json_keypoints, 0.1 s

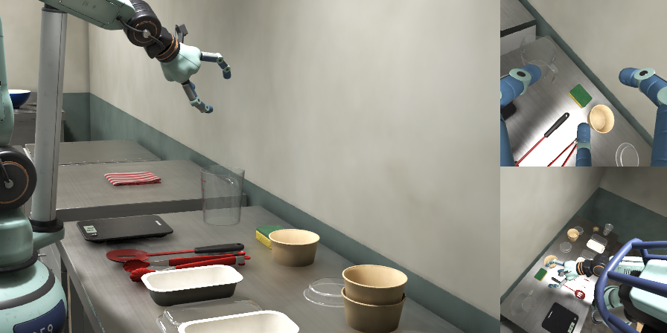R 211 435 382, 24 78 -58, 94 -33 -5, 92, tips 0 -59 146, 45 26 147, -45 26 147. Camera 913 -1011 532, -37 91 -20, 92 38 2
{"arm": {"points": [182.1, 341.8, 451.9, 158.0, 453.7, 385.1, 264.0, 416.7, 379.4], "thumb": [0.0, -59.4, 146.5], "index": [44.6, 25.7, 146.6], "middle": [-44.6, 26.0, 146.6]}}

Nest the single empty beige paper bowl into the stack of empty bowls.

{"arm": {"points": [228.0, 343.9, 428.2, 214.5, 451.1, 358.2, 300.9, 417.2, 351.5], "thumb": [0.0, -50.4, 146.5], "index": [34.6, 19.8, 146.5], "middle": [-34.6, 20.0, 146.5]}}
